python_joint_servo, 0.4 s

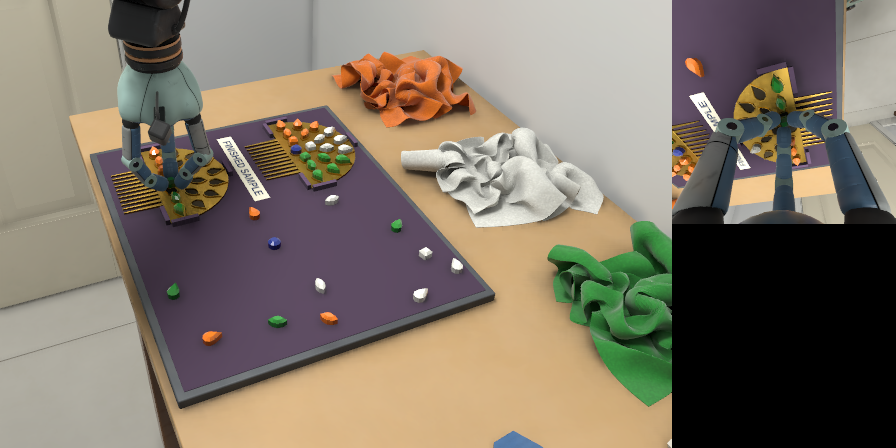R joints -35 38 95 -8 40 -95, 413 310 840, 0 0 -100, -72 70 0, 10, tips 0 -13 146, 11 6 146, -11 6 146. Torso joints 251. Base. Camera 278 -388 1335, 36 69 -63, 90 -43 3
arm.servo_j([-0.614, 0.660, 1.656, -0.139, 0.706, -1.659])
arm.gripper.move(0.010)
arm.move_thumb(0.000, -0.013, 0.146)
arm.move_index(0.011, 0.006, 0.146)
arm.move_middle(-0.011, 0.006, 0.146)
torso.move(0.251)
base.move(0.000, 0.000, 0.000)

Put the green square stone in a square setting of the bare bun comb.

arm.servo_j([-0.613, 0.672, 1.656, -0.141, 0.693, -1.657])
arm.gripper.move(0.007)
arm.move_thumb(0.000, -0.012, 0.145)
arm.move_index(0.010, 0.005, 0.145)
arm.move_middle(-0.010, 0.005, 0.145)
